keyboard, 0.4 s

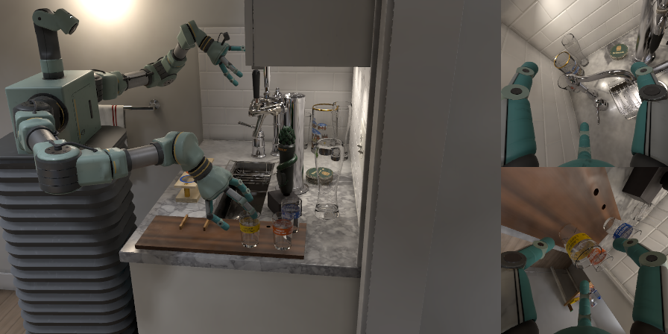R -33 569 1119, 61 79 7, 78 -62 9, 97, tips 0 -58 147, 48 28 147, -48 28 147. L -33 322 1806, 81 57 -13, -16 0 -99, 142, tips 0 82 147, 71 -41 147, -71 -41 147. Base. Camera 678, -1 37 93, 100 2 0

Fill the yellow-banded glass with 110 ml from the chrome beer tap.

R> d1 f12 w1 x14 thumb 0 5 0 index -5 -3 0 middle 5 -3 0
